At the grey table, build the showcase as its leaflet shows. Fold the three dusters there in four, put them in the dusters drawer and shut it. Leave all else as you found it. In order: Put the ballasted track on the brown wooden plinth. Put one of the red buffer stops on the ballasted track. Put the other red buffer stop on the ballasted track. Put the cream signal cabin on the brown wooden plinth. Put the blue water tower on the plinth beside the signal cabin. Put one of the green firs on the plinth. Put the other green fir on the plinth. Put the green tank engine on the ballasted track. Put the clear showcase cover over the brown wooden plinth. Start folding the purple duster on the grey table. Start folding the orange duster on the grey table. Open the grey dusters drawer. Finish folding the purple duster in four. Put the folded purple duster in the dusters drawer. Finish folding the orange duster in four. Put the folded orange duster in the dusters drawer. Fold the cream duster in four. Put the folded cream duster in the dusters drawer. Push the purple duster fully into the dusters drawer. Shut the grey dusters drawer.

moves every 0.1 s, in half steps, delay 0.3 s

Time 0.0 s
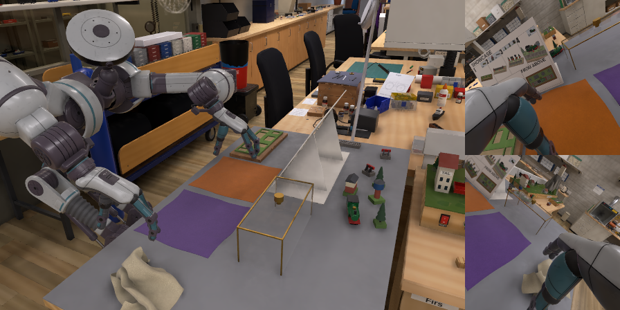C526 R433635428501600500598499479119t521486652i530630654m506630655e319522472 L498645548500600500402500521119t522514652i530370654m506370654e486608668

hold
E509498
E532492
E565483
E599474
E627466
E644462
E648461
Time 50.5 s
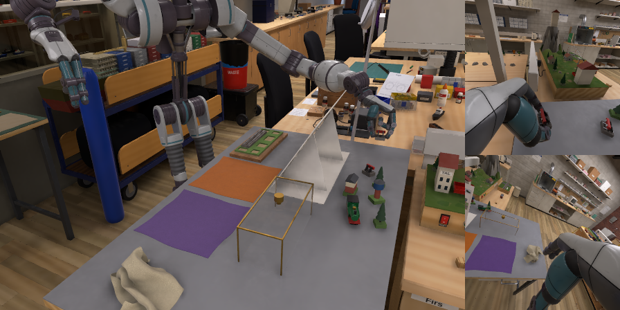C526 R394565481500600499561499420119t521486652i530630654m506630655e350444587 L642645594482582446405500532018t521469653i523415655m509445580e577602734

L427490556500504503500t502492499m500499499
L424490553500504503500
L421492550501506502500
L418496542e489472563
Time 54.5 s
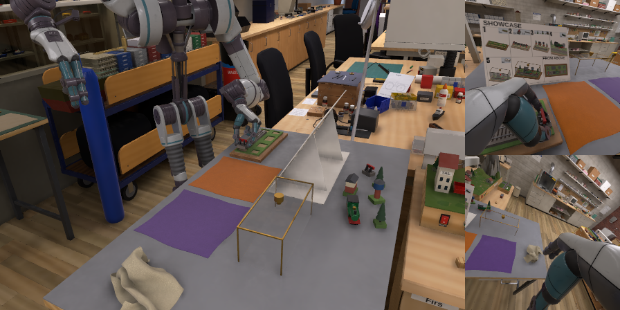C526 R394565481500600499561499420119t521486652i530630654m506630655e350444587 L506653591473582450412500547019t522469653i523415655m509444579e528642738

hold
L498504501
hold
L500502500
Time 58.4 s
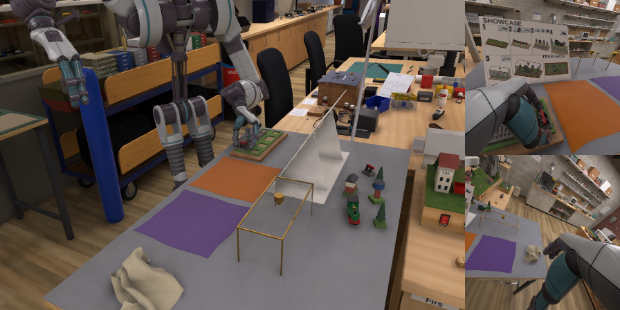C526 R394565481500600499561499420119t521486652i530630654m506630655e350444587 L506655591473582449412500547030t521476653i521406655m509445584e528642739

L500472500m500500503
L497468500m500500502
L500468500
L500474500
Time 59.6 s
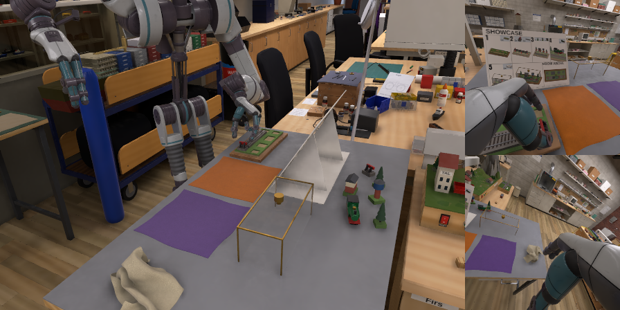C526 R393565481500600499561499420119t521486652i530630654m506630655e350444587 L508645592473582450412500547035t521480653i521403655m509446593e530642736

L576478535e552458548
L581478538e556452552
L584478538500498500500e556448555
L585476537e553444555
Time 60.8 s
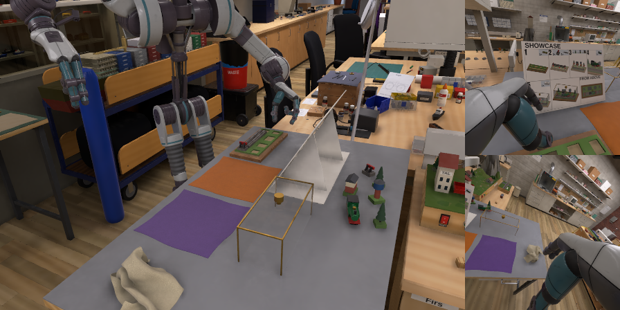C526 R394565481500600499561499420119t521486652i530630654m506630655e350444588 L554636613474582449411500545035t521480653i521404655m509446593e558609767

L586500541e528418544
L585502537e524424537
L585504524500500500500e524436519
L586502505500502500500
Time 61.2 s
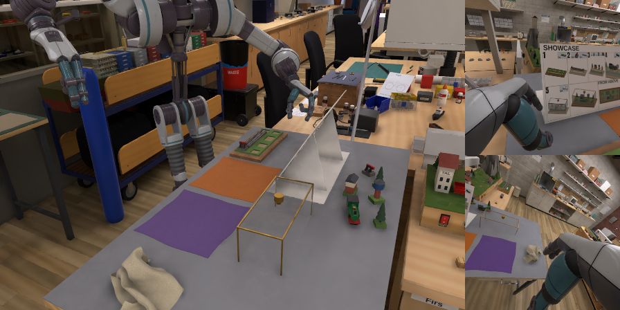C526 R394565481500600499561499420119t521486652i530630654m506630655e350444587 L571637622474582449411500545035t521480653i521404655m509446593e564592778

L586506483500504500500
L586510468500506500500
L585506458500508500500
L587504456500508500500
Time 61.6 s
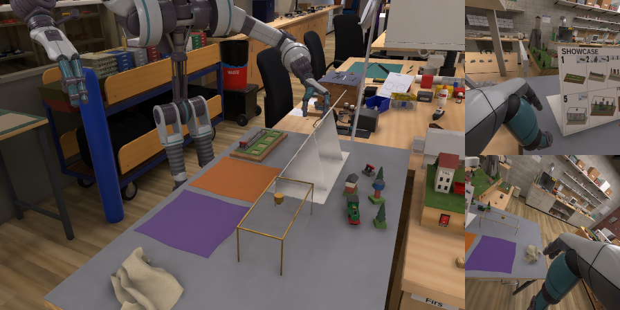C526 R393565481500600499561499420119t521486652i530630654m506630655e350444587 L591638623472582450412499547035t521480653i521404655m509446593e570582779

L585506458500506500500
L585506458499506498500
L584508456499506498500
L583508455499508498500
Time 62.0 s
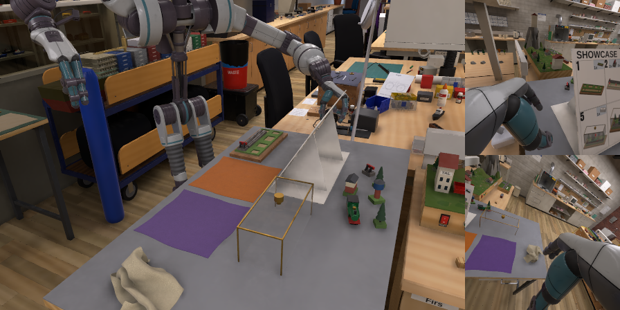C526 R394565481500600499561499420119t521486652i530630654m506630655e350444587 L607639616470582451415499552035t521480653i521404655m509446593e575584768

L573508447500510500500
L562508438500510500500
L546510425500514497500
L534514417500518497500
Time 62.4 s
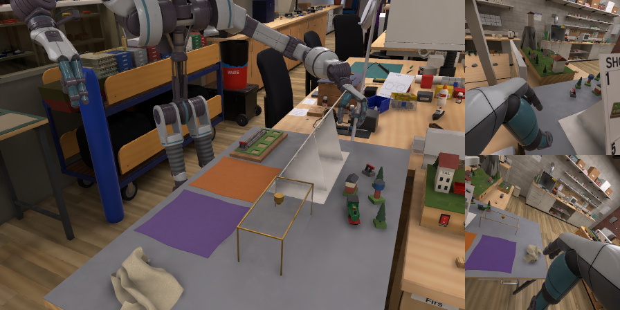C526 R394565481500600499561499420119t521486652i530630654m506630655e350444587 L625641604466582453419499558035t521480653i521404655m509446593e579589754

L528514410499518498500
L525514407500518500500
L521514408502518499500
L515514407500518497500
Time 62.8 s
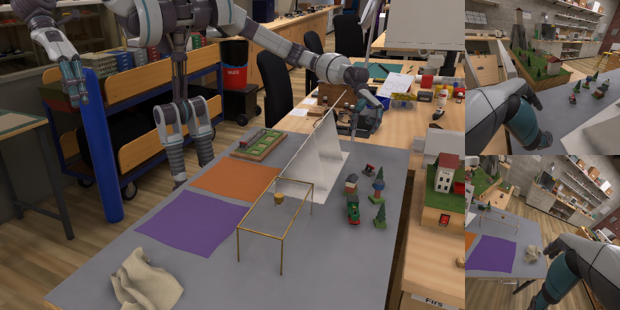C526 R394565481500600499561499420119t521486652i530630654m506630655e350444587 L631643590461582457425500567035t521480653i521404655m509446593e581595733

L501520409500518497500
L486520411499518498500
L475520413499518498500
L468520414502518499500
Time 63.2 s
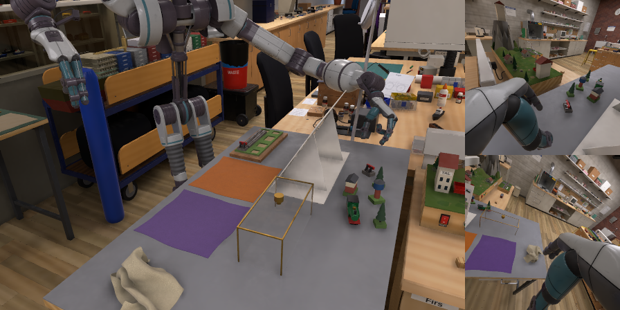C526 R394565481500600499561499420119t521486652i530630654m506630655e350444587 L633647569455582464437499578035t521480653i521404655m509446593e580598707

L466520418502518499500e484488402
L468518424500516497500e484484408
L476518442499512498500
L482508455500510500500
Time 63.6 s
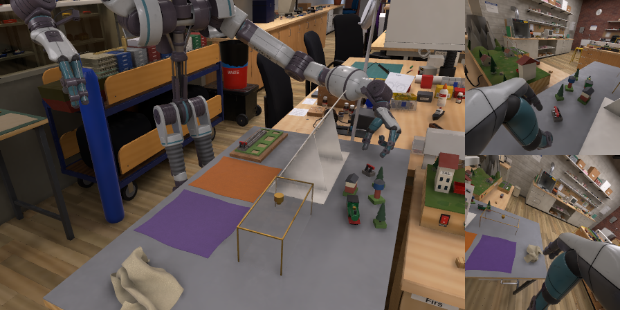C526 R393565481500600499561499420119t521486652i530630654m506630655e350444587 L627651552451582470448499585035t521480653i521404655m509446593e577597685

L492506478
hold
hold
hold
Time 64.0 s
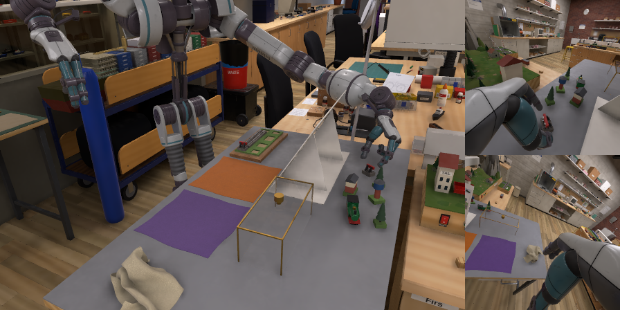C526 R394565481500600499561499420119t521486652i530630654m506630655e350444587 L624653544449582473453499588035t521480653i521404655m509446593e574594672

hold
hold
L497504497
L496506495499500498500
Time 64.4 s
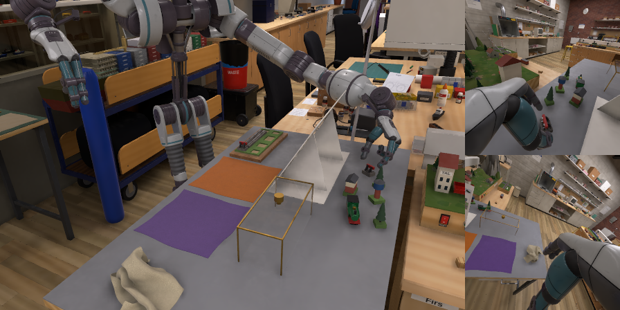C526 R394565481500600499561499420119t521486652i530630654m506630655e350444587 L624653544449582473453499588035t521480653i521404655m509446593e574594672

L495512494499502498500
L495516494t500499500i500501500
L496518493500502500500
L495520494i500502500
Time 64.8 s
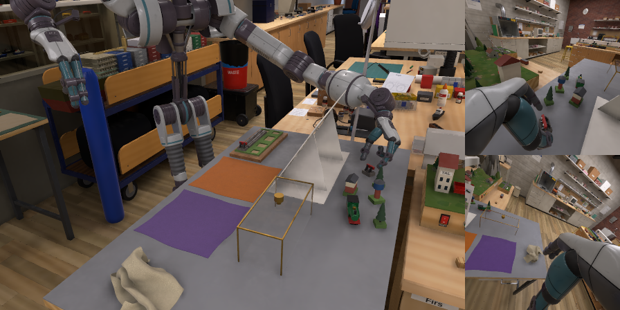C526 R394565481500600499561499420119t521486652i530630654m506630655e350444587 L623655543450582473453500588035t521480653i521404655m509446593e573595671

L495518494t500497500i500504500m500500499
L496518495t500499500i500502500m500500501
L499514498
L499512498i500499500m500500501
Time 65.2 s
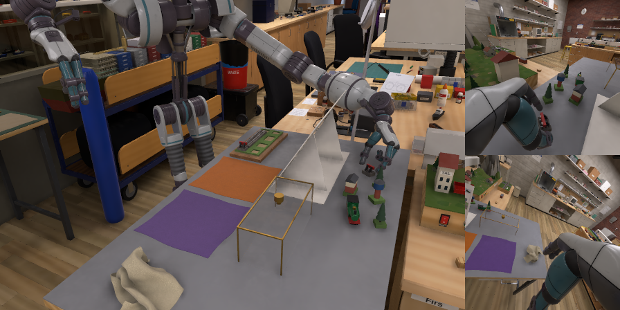C526 R394565481500600499561499420119t521486652i530630654m506630655e350444587 L622659542449582474454500589032t521478653i521406655m509446592e571595668

hold
hold
hold
hold
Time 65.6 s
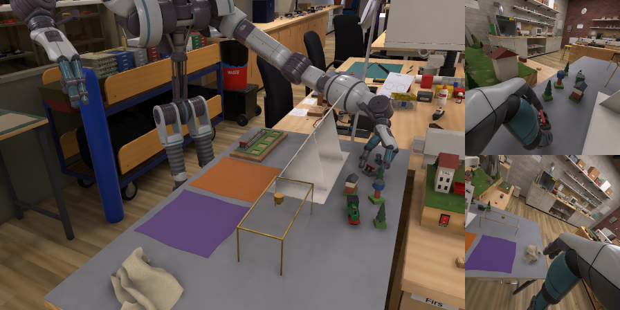C526 R394565481500600499561499420119t521486652i530630654m506630655e350444587 L622661542449582474454500589032t521478653i521406655m509446593e570595667

hold
L500502500
hold
L500502500
L500502500
hold
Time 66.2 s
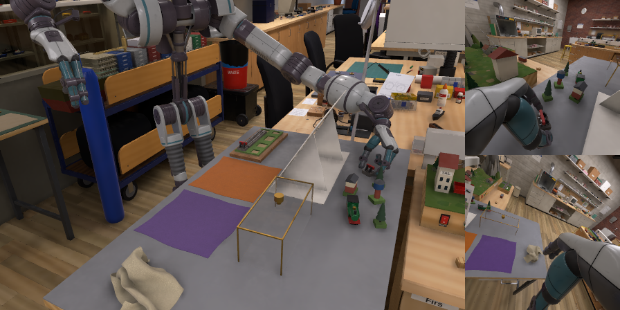C526 R394565481500600499561499420119t521486652i530630654m506630655e350444587 L622661542449582474454500589032t521478653i521406655m509446593e570595667

L500504500
hold
hold
L500502500
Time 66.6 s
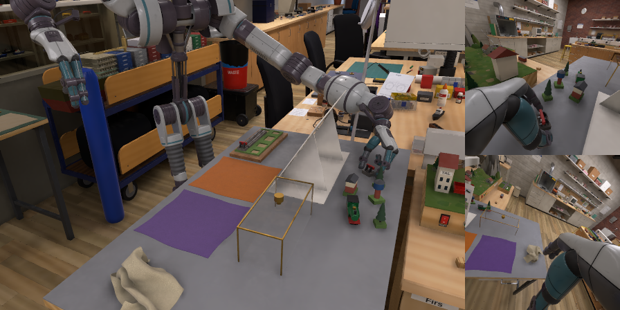C526 R394565481500600499561499420119t521486652i530630654m506630655e350444587 L622662542449582474454500589032t521478653i521406655m509446593e570595666

hold
L500504500
hold
L500500500
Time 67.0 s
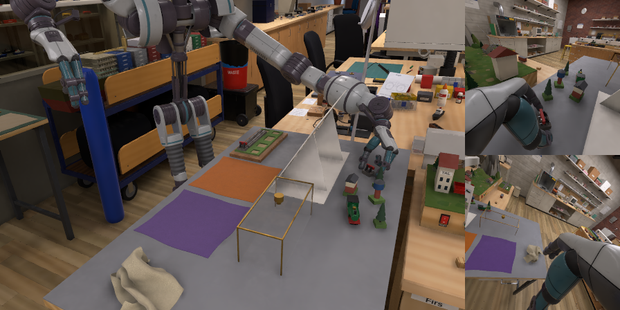C526 R394565481500600499561499420119t521486652i530630654m506630655e350444587 L622662542449582474454500589032t521478653i521406655m509446593e570596666

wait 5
Li500501500
Lt500496500i500504500
Lt500497500m500500499
Lt500493499i501507499m500500497
Lt500490499i501510499m500501496
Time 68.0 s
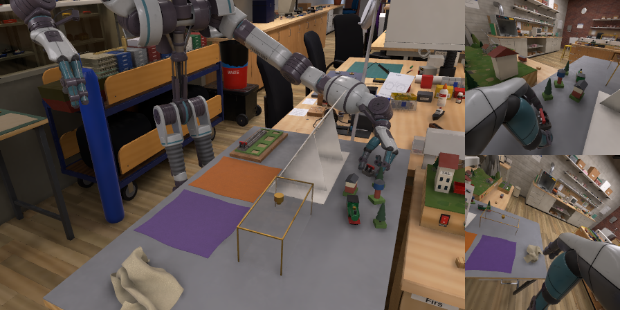C526 R394565481500600499561499420119t521486652i530630654m506630655e350444587 L622662542449582474454500589030t522477653i522408655m509446593e570596666

Lt500492499i501507499m500500496
Lt501493499i501506499m500500496
Li501506499m500500496
Lt501493499i501507499m500500496
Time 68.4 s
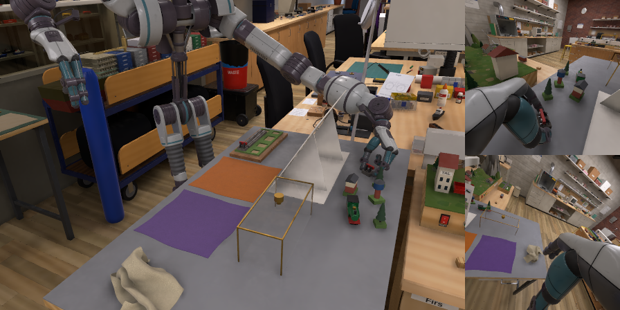C526 R394565481500600499561499420119t521486652i530630654m506630655e350444587 L622662542449582474454500589019t522470653i523415654m509446589e570596666

Lt500493499m500500496
Lt500492499i501507499m500500496
Li501508499m500500496
hold
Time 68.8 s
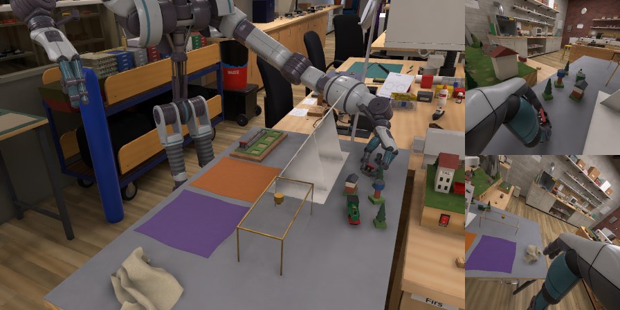C526 R394565481500600499561499420119t521486652i530630654m506630655e350444587 L622662542449582474454500589018t522469653i523415654m509446583e570596666

Lm500499498
hold
Lm500498498
hold
hold
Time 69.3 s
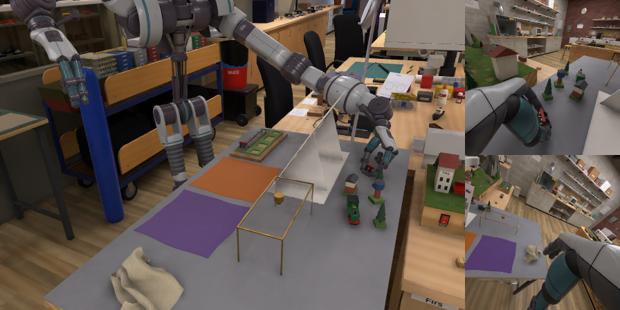C526 R394565481500600499561499420119t521486652i530630654m506630655e350444587 L622662542449582474454500589019t522469653i523415655m509444578e570595666

L503490503
L505474509
L511460522498498501500
L517454538498496501500
L526458560498492501500
L532462573500490500500
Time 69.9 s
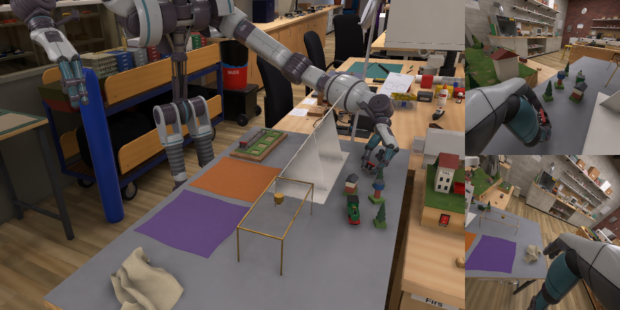C526 R394565480500600499561499420119t521486652i530630654m506630655e350444587 L623657544450582473453500588019t521469653i523415655m509444578e572596670

L535472583501490502500
L537476585500490503500
L534478587498490501500e520500594
L526480588498490501500e518498601
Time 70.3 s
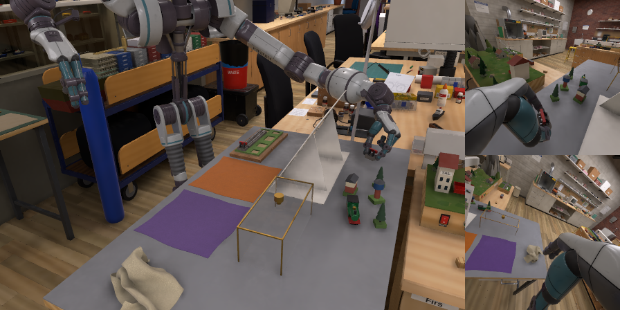C526 R394565481500600499561499420119t521486652i530630654m506630655e350444587 L630649559452582470447500585019t521469653i523416655m509444578e577598688

L512480590500490500500
L495484592501492502500
L482484592500492500500
L477484592498492501500
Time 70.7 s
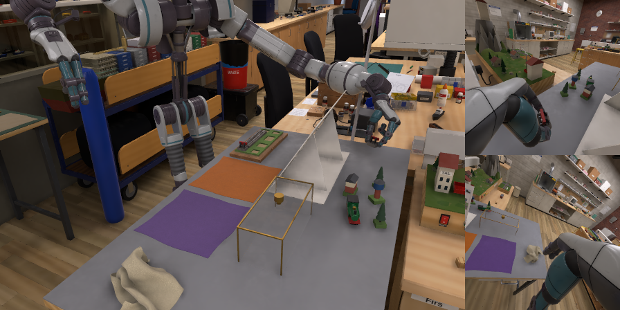C526 R394565481500600499561499420119t521486652i530630654m506630655e350444587 L634646578454582466441500580019t521469653i523416655m509444578e581598709

L472488593500492503500
L471486589500492503500t502491498i501508498
L462488581
L448492572500504500500e494464590
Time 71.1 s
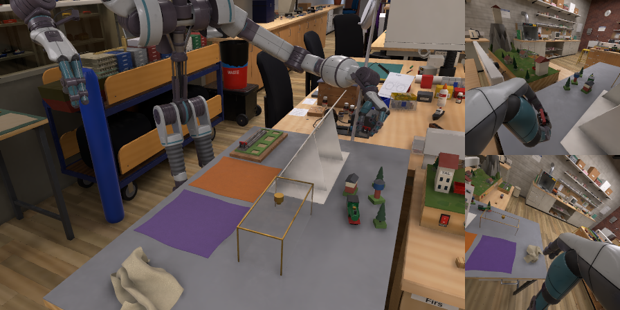C526 R394565481500600499561499420119t521486652i530630654m506630655e350444587 L630643594456582463436501577019t521469653i523416655m509444578e581596734

L435494559501510502500e494462579
L426494551500512503500
L419498547500514503500
L417494545498514501500
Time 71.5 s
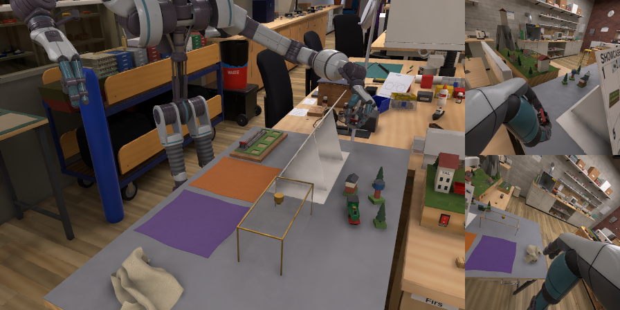C526 R394565481500600499561499420119t521486652i530630654m506630655e350444587 L618640610456582464437501578019t522469653i523415654m509444578e580589753

L417494545500514500500
L417496545501514502500
L419496544501514502500
L422496544500514503500
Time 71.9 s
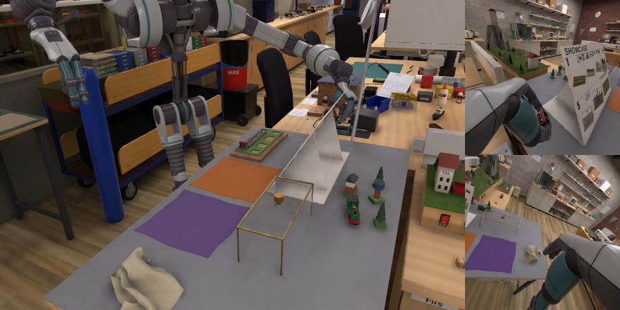C526 R394565481500600499561499420119t521486652i530630654m506630655e350444587 L600639620453582468445501583019t522469653i523415654m509444578e578581766

L428496539500518503500
L438496530501524502500
L449498521500528500500
L458498513498532501500
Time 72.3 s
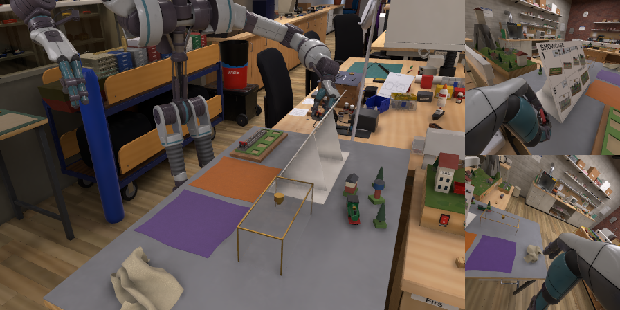C526 R394565481500600499561499420119t521486652i530630654m506630655e350444587 L586638628450582472452501588019t522469653i523415654m509444578e577571775

L463496509500536503500t500492499
L464496507501536502500
L466496506501534502500e503526476
L464498507501534502500
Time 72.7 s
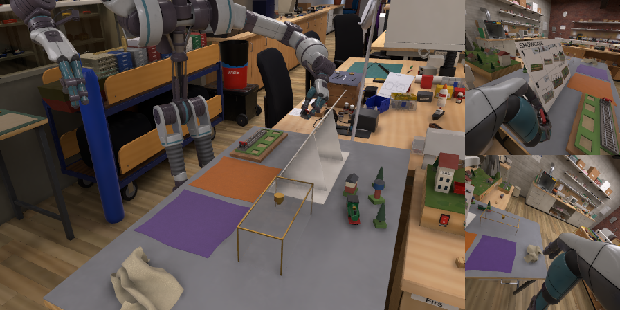C526 R394565481500600499561499420119t521486652i530630654m506630655e350444587 L576638632445582484472501596019t522469653i523415654m509444578e576573775

L464496507500536500500
L463498509500536500500
L461496507500534500500
L461496507501534502500
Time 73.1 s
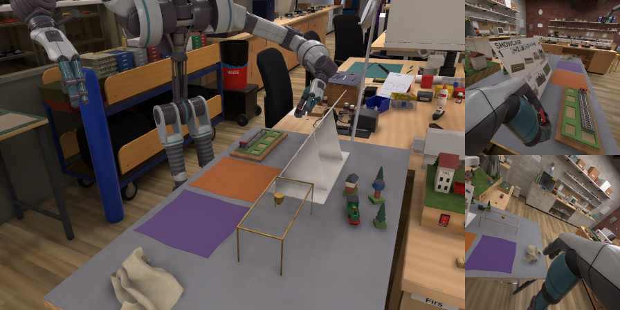C526 R394565481500600499561499420119t521486652i530630654m506630655e350444587 L567637635443582499500500600019t522469653i523416654m509444578e577578771

L463496509501534502500
L463498509501534502500
L461496507500534500500
L463498506500534500500
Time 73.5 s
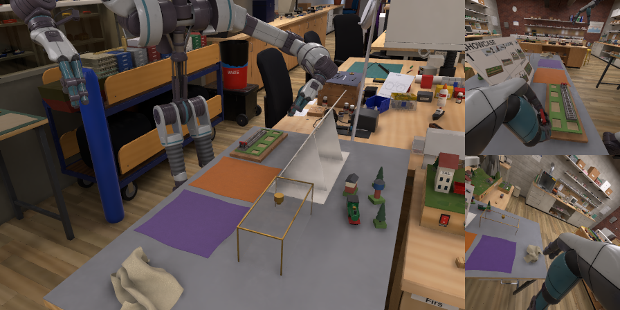C526 R394565481500600499561499420119t521486652i530630654m506630655e350444587 L560636637444582513523500597019t522469653i523416654m509444578e577584765

L467498505500534500500
L473500502501534502500
L476504500501536502500
L479504497501536502500
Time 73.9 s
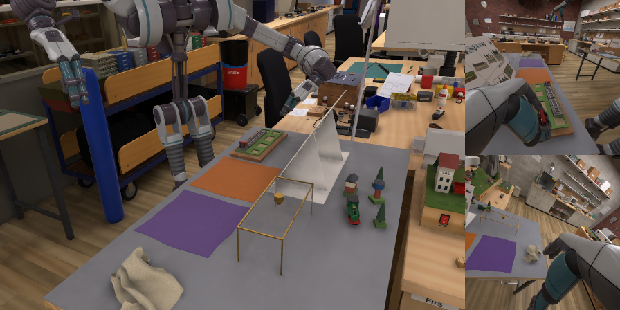C526 R394565481500600499561499420119t521486652i530630654m506630655e350444587 L553636639448582524543501590019t522469653i523416654m509444578e578589758

L480504496502534499500
L483504496502534499500
L486504496500526500500
hold
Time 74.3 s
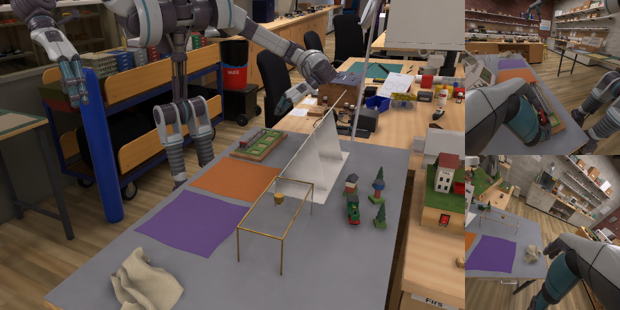C526 R394565481500600499561499420119t521486652i530630654m506630655e350444587 L549637639456582537564500577019t522469653i523416654m509444578e578595748

hold
hold
hold
hold
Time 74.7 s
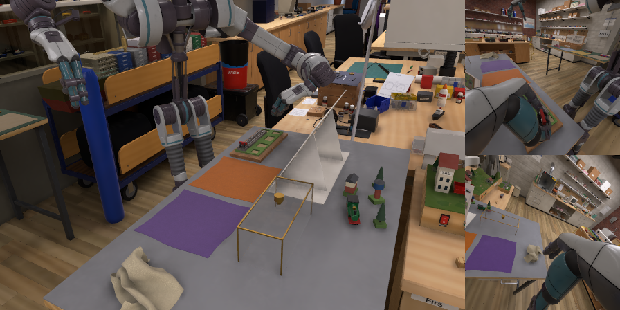C526 R394565481500600499561499420119t521486652i530630654m506630655e350444587 L547637639460582541572501569019t522469653i523416654m509444578e578597743

L492502499500514500500
L485504498500528500500
L480504496500534500500
L480504496502534499500
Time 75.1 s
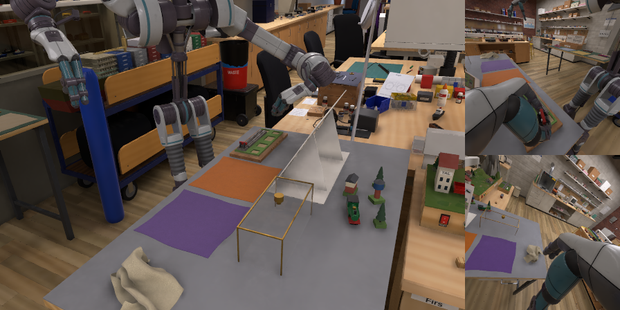C526 R394565481500600499561499420119t521486652i530630654m506630655e350444587 L547637639461582542574501567019t522469653i523416654m509444578e578598742

L479504497502534499500e502510448
L480504499500534500500e509496450
L482504497500534500500e516484452
L480504499500534500500e519478452
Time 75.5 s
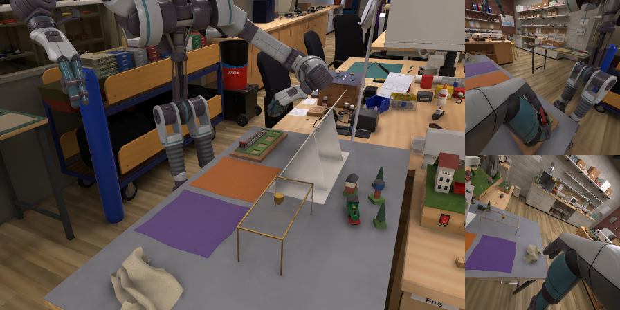C526 R394565481500600499561499420119t521486652i530630654m506630655e350444587 L543639639474582551590500544019t522469653i523416654m509444578e578601731

L479504497500534500500e518478450
L480504499500534500500e516478452
L482504497500534500500e515478450
L480506499500534500500e513478451
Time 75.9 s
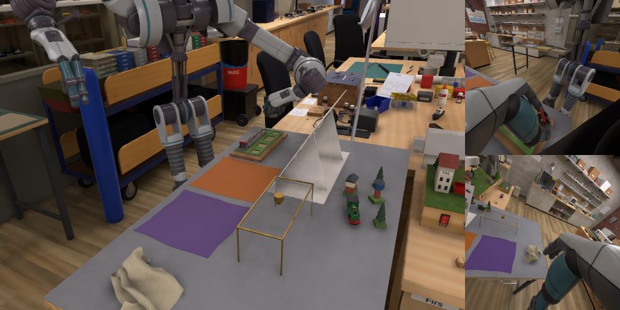C526 R394565481500600499561499420119t521486652i530630654m506630655e350444587 L540639639486582556597500524019t522469653i523416654m509444578e582597722

L480506499500534500500e512476450
L480508499500534500500e511476451
L482514500500534500500e508478451
L483522499500534500500e505480451
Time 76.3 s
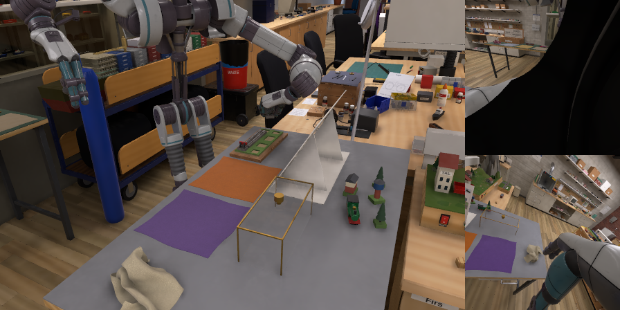C526 R394565481500600499561499420119t521486652i530630654m506630655e350444587 L536641639502582557600500497019t522469653i523416654m509444578e585592712

L485530498500532500500e502482448
L486534496500532500500e502482448
L487536498500532500500e501482449
L487532498500530500500e501482452
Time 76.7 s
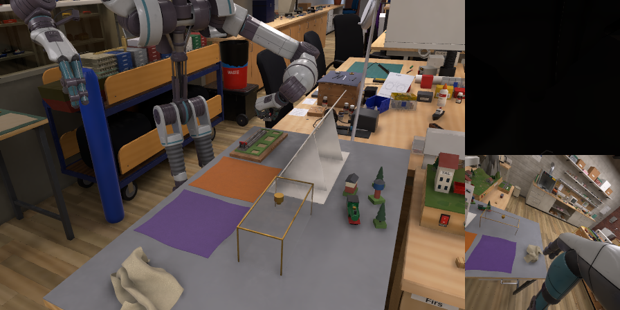C526 R394565481500600499561499420119t521486652i530630654m506630655e350444587 L533646639515582555596500473019t522469653i523416654m509444578e586588701

L490524498500524500500e500482460
L492518499500516500500e499488472
L497510500500508500500e501492486
hold
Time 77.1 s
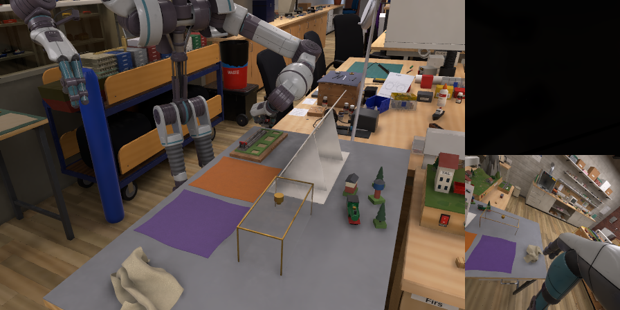C526 R394565481500600499561499420119t521486652i530630654m506630655e350444587 L532652638526582552589500455019t522469653i523416654m509444578e586585692

hold
hold
L497502500e502494496
L496504498e503488492
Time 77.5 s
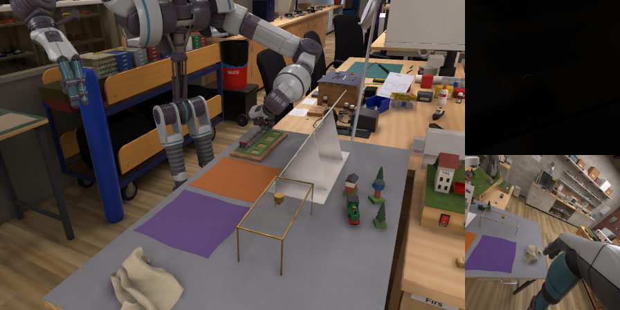C526 R394565481500600499561499420119t521486652i530630654m506630655e350444587 L532653638527582551588500453019t522469653i523416654m509444578e586584690

L497504497e504484489
L499504496e504484489
L497506497e504484489
L497506500e504486489
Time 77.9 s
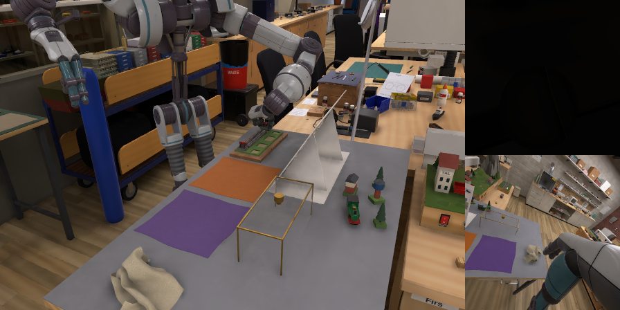C526 R394565481500600499561499420119t521486652i530630654m506630655e350444587 L531654638527582551588500453019t522469653i523416654m509444578e586582688

Le503488495
hold
L500500500
hold
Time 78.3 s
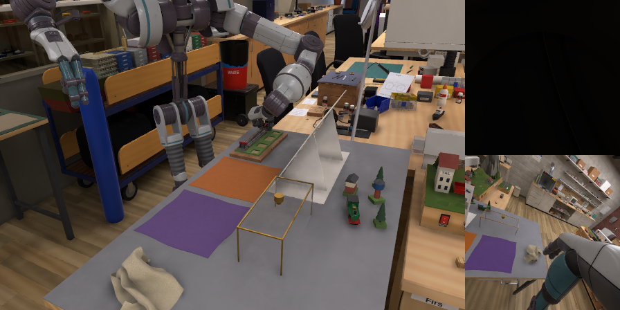C526 R394565481500600499561499420119t521486652i530630654m506630655e350444587 L531655638527582551588500453019t522469653i523416654m509444578e587579686

hold
L500502500t502491498
hold
L500502500
L500502500
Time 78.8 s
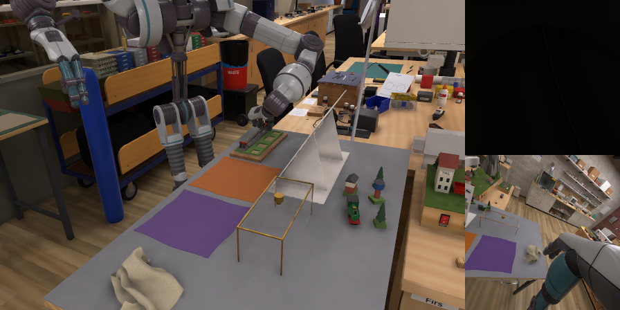C526 R394565481500600499561499420119t521486652i530630654m506630655e350444587 L531655638527582551588500453019t522469653i523416654m509444578e587579686

hold
L500502500
L500502500
L500504500
